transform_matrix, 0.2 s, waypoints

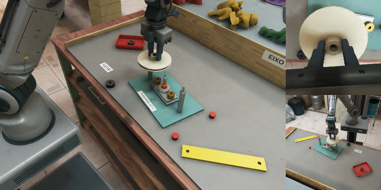R 538 -115 187, 0 0 -100, -3 -100 0, 31. Base. Camera 15 -579 661, 50 51 -70, 71 -70 0
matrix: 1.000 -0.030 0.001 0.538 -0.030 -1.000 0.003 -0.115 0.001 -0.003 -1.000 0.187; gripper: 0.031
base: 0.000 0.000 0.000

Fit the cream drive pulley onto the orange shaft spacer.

matrix: 1.000 -0.030 0.002 0.538 -0.030 -1.000 0.001 -0.146 0.002 -0.002 -1.000 0.183; gripper: 0.021
